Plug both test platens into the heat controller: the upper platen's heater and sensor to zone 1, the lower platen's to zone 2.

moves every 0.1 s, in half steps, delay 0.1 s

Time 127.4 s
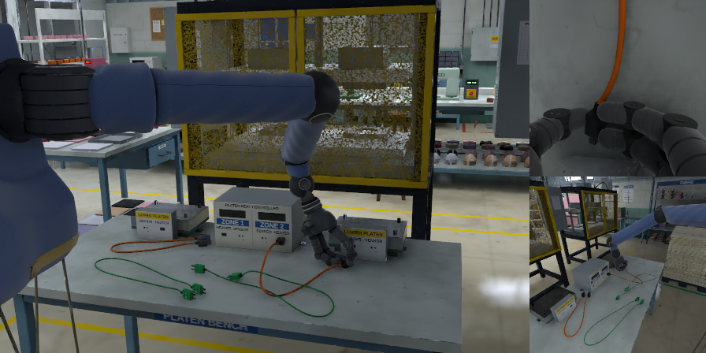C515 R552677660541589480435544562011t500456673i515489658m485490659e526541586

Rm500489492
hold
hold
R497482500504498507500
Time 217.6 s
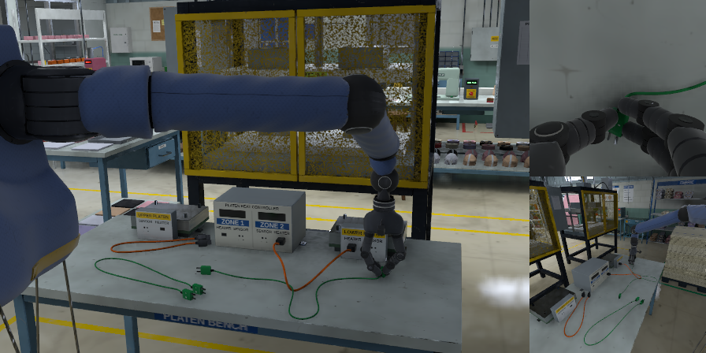C515 R580671636501600502406500533002t500489676i515510678m485516675e543539541

R499496499
R500496497
hold
hold
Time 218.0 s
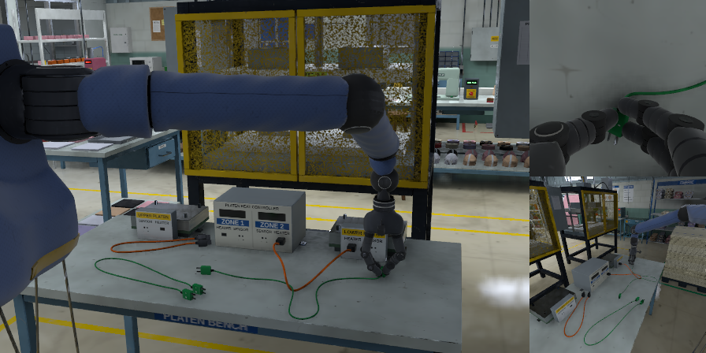C515 R580671637501600502406500533001t500489676i515510678m485516675e543540541

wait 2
R497496497t500512494i500497499m500488495
R499496496t500505498i500499500m500495498
Rt500499500i500501500m500501500
R497496497t500498500i500502500m500502500
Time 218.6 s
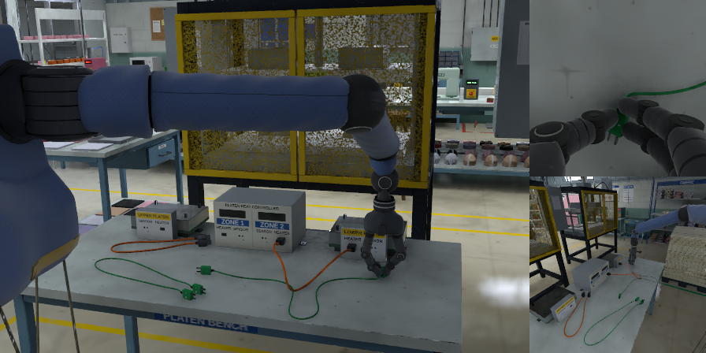C515 R580671636501600502406500533002t500489676i515510678m485516675e543539540

Rt500496500i500504500m500503500
Rt500495500i500505500m500504500
Rt500487500i500514500m500512501
Rt500484501i500517500m500515502
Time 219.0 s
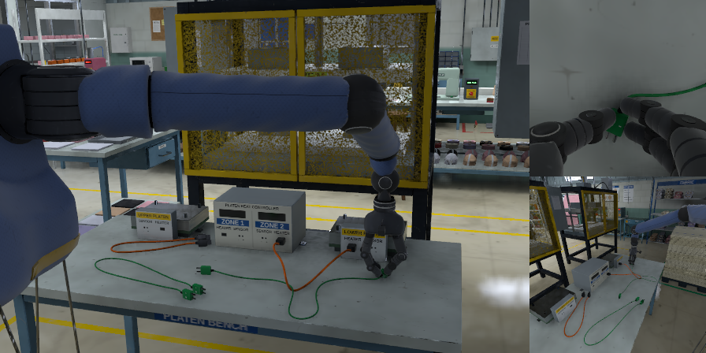C515 R580671636501600502406500533008t500485676i515513678m485519676e543539540

Rm500511502
Rm500504501
Rt500497500m500498500
Rm500497500
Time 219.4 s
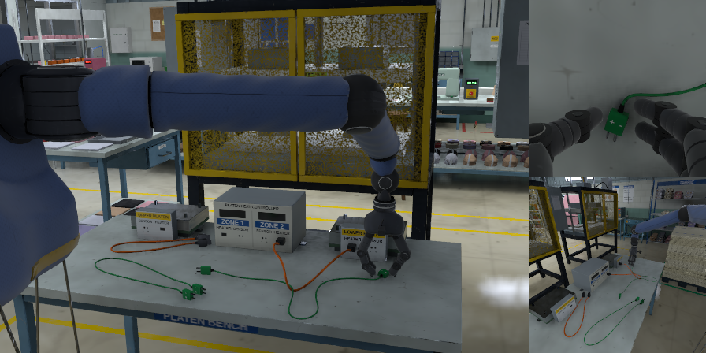C515 R580671636501600502406500533038t500470676i515529678m485532678e543539540

R497498500
hold
R496496498
R497490497
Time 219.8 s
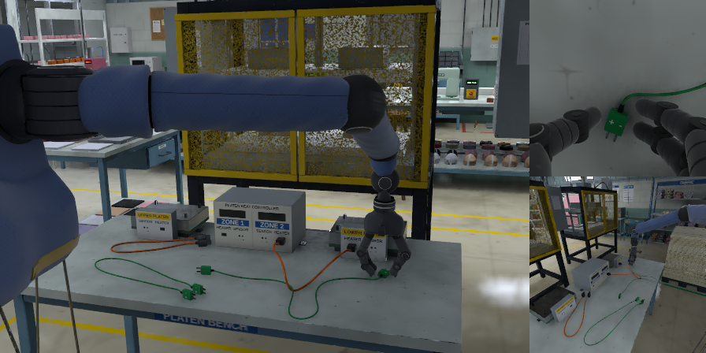C515 R580672636501600502406500533038t500469676i515530678m485530678e543540540

R497488497
R499484499
R496480498
R496478498
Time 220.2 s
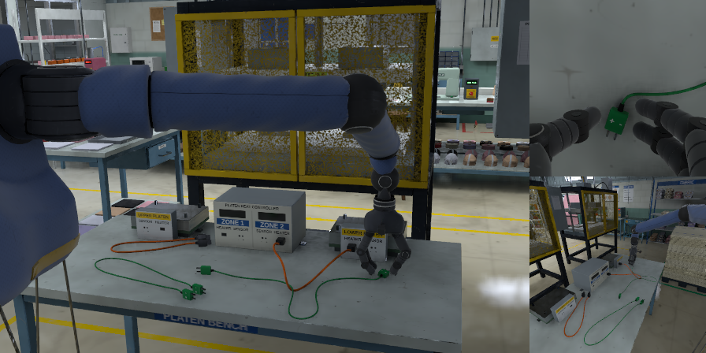C515 R580670636501600502406500533038t500469676i515530678m485529678e543539540

R496480498
R497486500
hold
hold
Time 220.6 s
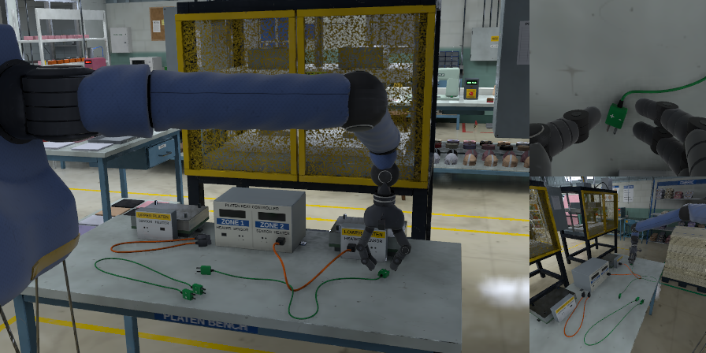C515 R580667636501600502406500533038t500469676i515530678m485529678e543538539

hold
R497498500
R497502500500506500500
R497506500501512499500
R497508500503514500500
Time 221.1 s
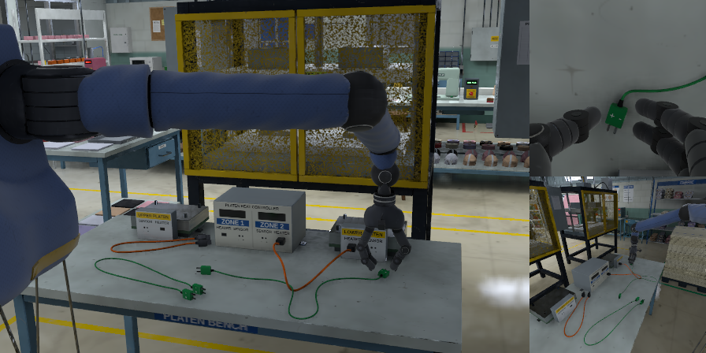C515 R580667636501600502406500535038t500469676i515530678m485529678e543538539

R496508501503512500500
R497506500503510500500
R497506500501508499500
R499508499
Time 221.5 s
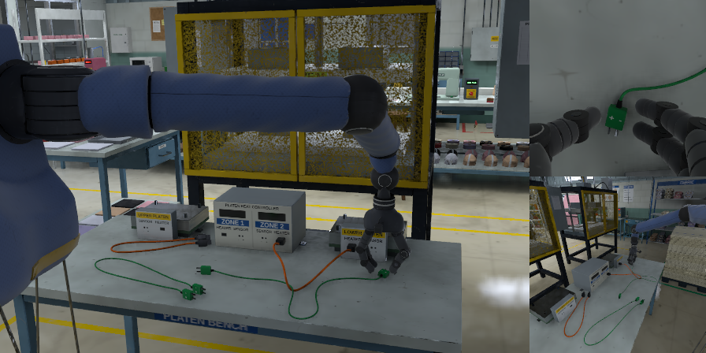C515 R580670637501600503409499542038t500469676i515530678m485529678e543540539

R497508500
R496508498
R496506498
R497506497
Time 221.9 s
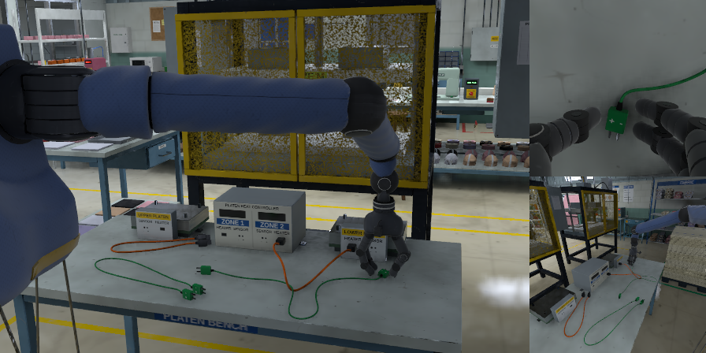C515 R580672637502600504411500545038t500469676i515530678m485529678e543541539

R499504499
R497504500
R497496497
R499496499i500500501
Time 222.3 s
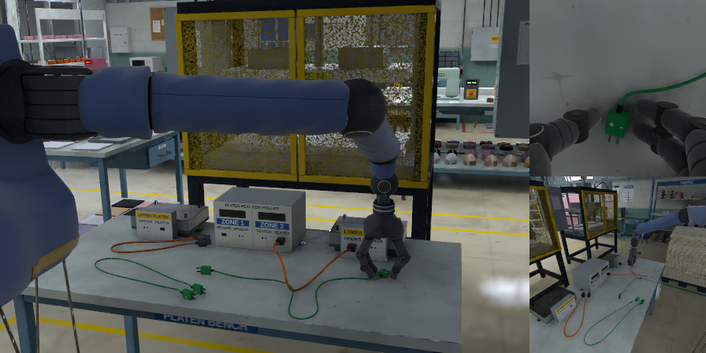C515 R580674637502600504411500545038t500469676i515529677m485529678e543541540

R499496499
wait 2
Ri500501500
hold
R497498500
Ri500502501
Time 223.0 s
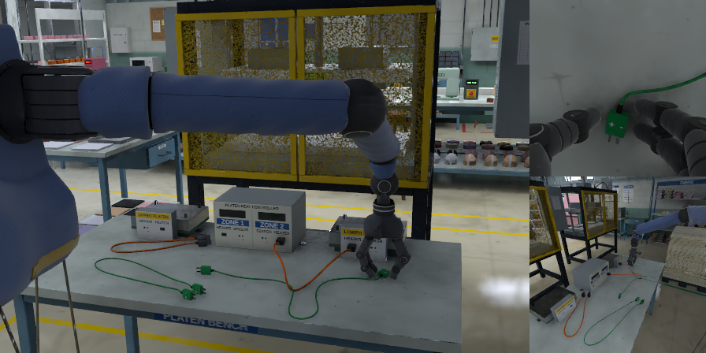C515 R580674637501600504411500545038t500469676i515529678m485529678e543541539

R497498500
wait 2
Rt500512501i500502500m500491501
Rt500517498i500490501m500485497
Rt500518497i500491502m500484496
Rt500520495m500484495
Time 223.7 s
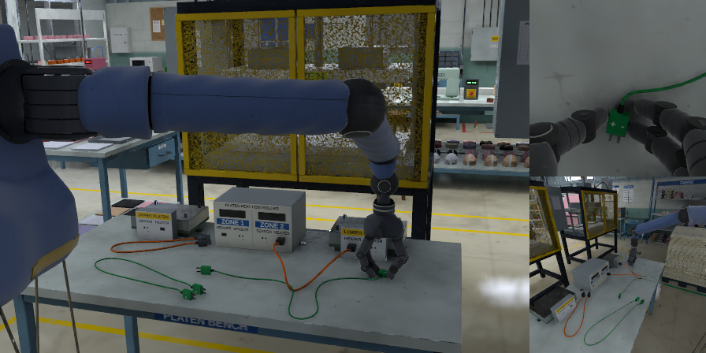C515 R580673637501600504411500545022t500480676i515526678m485521677e543541540

Rt500520494m500482493
Ri500498500
Rt500516494i500499500m500479491
hold
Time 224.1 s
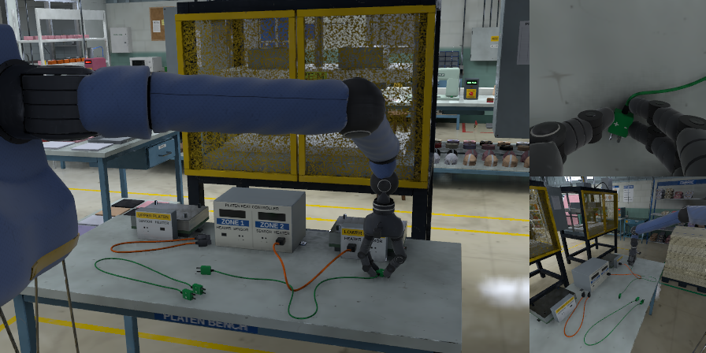C515 R580673637501600504411499545016t500485677i515523680m485524678e543541540

Ri500500501
Rt500515494
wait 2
R496482504500494497500
R493462513500486494500
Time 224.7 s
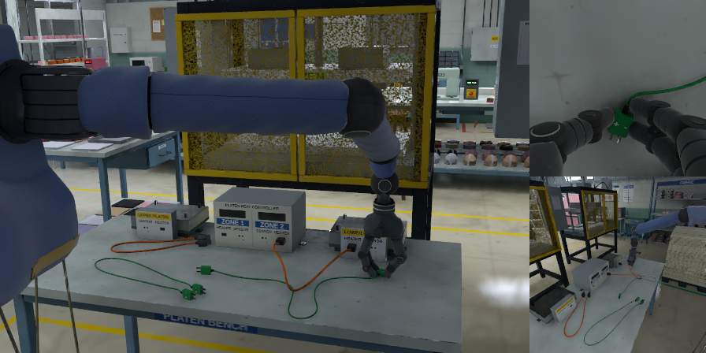C515 R580673637501600504411499545016t500484677i515523680m485523678e543541540

R488448528500474492500
R483448538500466492500
R480462549500464492500
R482482548500466492500
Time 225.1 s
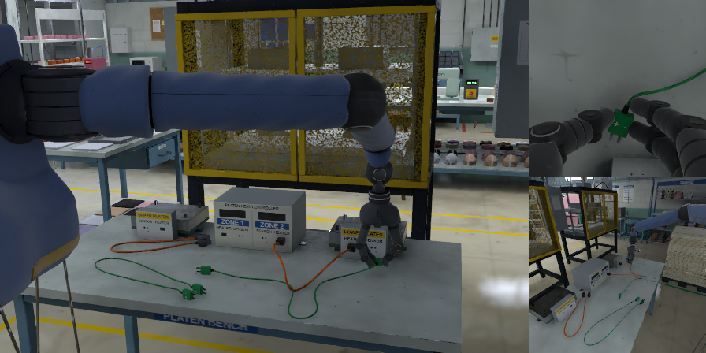C515 R579665642504600505404503529016t500484677i515523681m485523678e543538541

R485492545499472493500
R486494538499478493500
R491494522499486496500
R494496505
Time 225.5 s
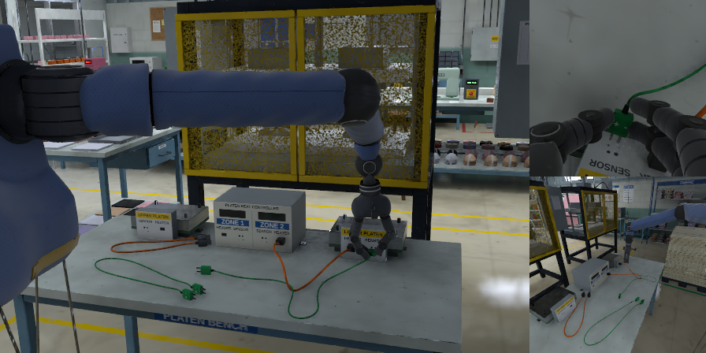C515 R576663652509599505401508509016t500484677i515523681m485523678e541537548

hold
hold
R497496500
R498498504
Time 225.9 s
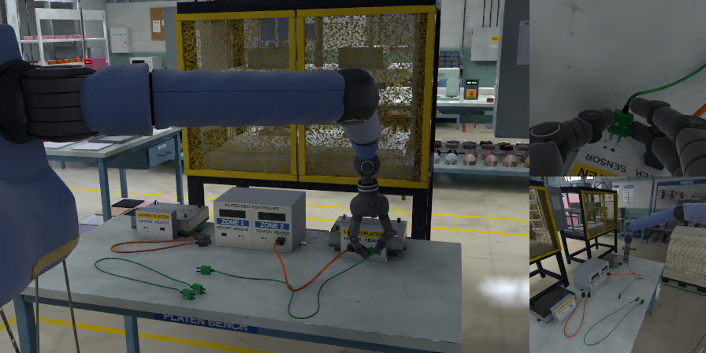C515 R575663653509599505401509506016t500485677i515523681m485523678e541537549

R500498506
R503498506499500501500
R503498506497500500500
R501498507497500500500e492504532
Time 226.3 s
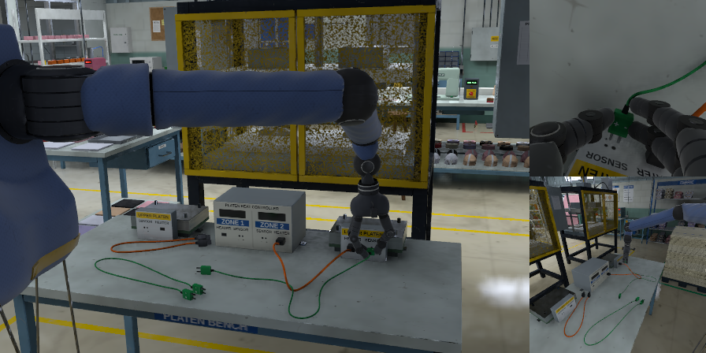C515 R576663654509599505401509506016t500485677i515523681m485523678e541537551

R501498507e493502531
R501496510
R503496509
R500496508
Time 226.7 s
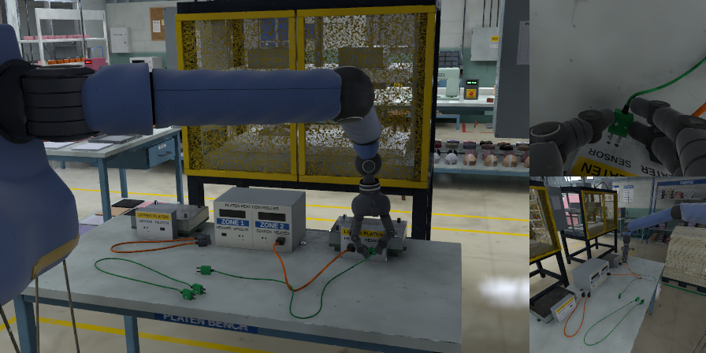C515 R577664656508600503401508506016t500485677i515523681m485523678e540536555

R500496508
R500496511
R501496510
R500494511
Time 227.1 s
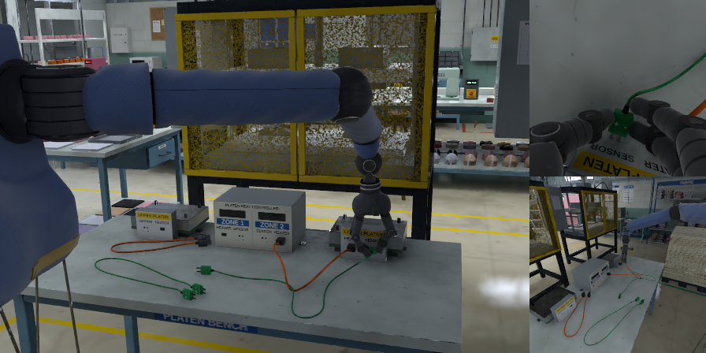C515 R578664658508600503401508506016t500485677i515524681m485524678e539537558

R501496513
R502496514
R504494516
R502494517
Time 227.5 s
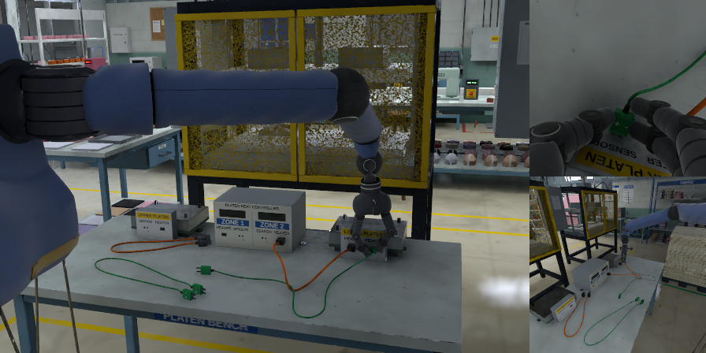C515 R578664660508600503400508506016t500485676i515524681m485524678e538537560

R502494520
R501496516i500497500
Ri500495500
Ri500493500
